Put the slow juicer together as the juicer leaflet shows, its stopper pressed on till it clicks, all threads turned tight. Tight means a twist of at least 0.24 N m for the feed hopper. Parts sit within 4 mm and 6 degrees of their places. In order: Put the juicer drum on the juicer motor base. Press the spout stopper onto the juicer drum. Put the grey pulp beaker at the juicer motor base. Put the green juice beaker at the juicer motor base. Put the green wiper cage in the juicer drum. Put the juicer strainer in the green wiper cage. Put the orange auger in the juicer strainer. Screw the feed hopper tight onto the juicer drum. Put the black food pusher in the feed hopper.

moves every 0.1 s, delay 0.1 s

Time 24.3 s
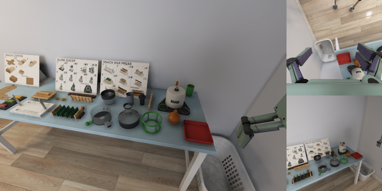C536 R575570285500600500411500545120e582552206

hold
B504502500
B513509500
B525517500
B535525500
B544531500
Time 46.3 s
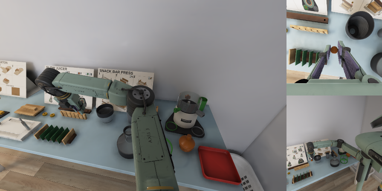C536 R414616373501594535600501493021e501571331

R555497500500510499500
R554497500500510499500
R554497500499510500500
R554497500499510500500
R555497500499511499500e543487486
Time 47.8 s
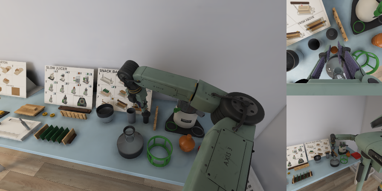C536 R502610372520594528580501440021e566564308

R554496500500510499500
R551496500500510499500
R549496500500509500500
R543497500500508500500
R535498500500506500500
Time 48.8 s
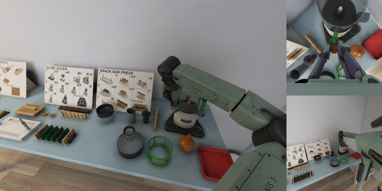C536 R542607371526594522563500423021e583565289

hold
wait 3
R507501506
R514503511
R514505511
R509507507
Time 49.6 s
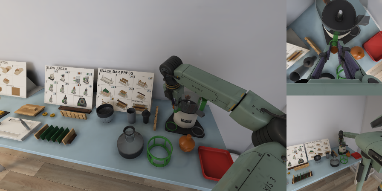C536 R545608374526594522563500423021e583566289

R504507503
R501507501
R500507500
R501507500
R503505501
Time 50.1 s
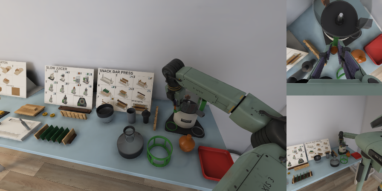C536 R548611376526594522563500423021e583568289

R504504503
R506505503
R507508504
R508511504500501500500
R508514505
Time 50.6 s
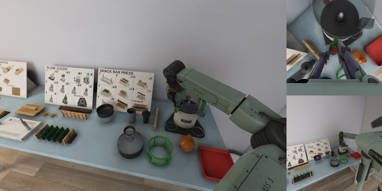C535 R549613376526594522564501423021e584569289

R508514505
hold
hold
R505507503
R502501500
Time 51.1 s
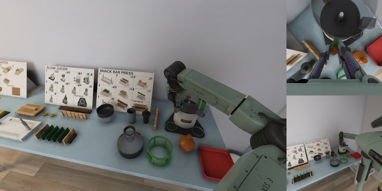C535 R549614377525594522564501423022e584569290

R499498499
R497496497
R496494498e498499503
R498493499e499500502
R497495499
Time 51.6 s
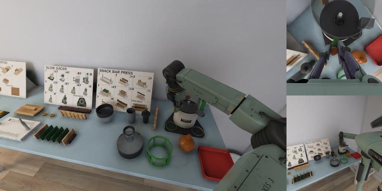C536 R548613376526594522563501422021e583569289

hold
hold
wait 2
R496501498
R496503498500500500514
R496503499
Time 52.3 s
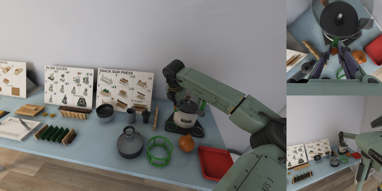C536 R549612376527594522563500422021e583569289

R497501499499499501500
hold
hold
hold
R500500500
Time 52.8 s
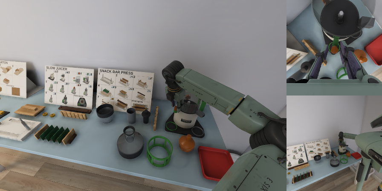C536 R548613376526594522563500423035e583569289

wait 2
R494492501
R485485503
R471487505501497499500
R461496507501494498540
R458503508502489497540
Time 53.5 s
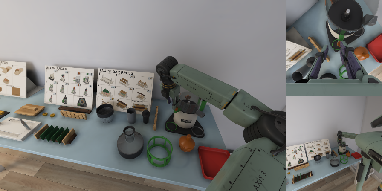C536 R539609377526594523566500425035e580567293

R457505509504484497540
R458505508505482497540
R457506508505481497500
R457506508505481497500
R458506508505481497500
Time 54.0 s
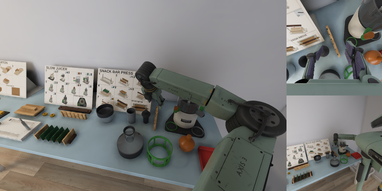C536 R516611382523590537585500447071e573566302

R458506508505481498500
R458507508505482499500
R458507508505482499500
R458508507506482499500
R463511507505483500500e491514511
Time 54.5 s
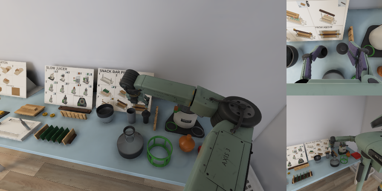C536 R493615386511585551598500479081e566568310

R469514506504485500500
R481516504503490500500
R491515501502495500500
R498509500
hold
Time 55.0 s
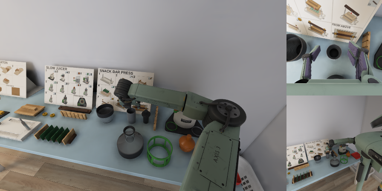C536 R482622388502582557600499498081e562574314

R500500500
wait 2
R500510499500500500489
R500521499
R501528499
R501528499
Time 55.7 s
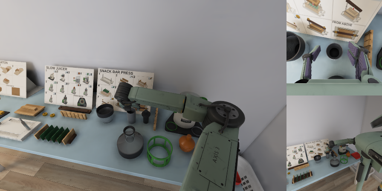C536 R482627388501582557600500498078e563576314

R500522499
R499516500500500500460
R500510500500500500460
R500505500500500500460
R500502500500500500460
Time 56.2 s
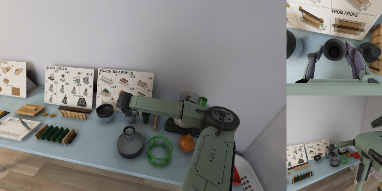C536 R482637388501582557600500498060e563582315

R500501500500500501490
R500501500500500501490
R500501500500500500490
hold
hold
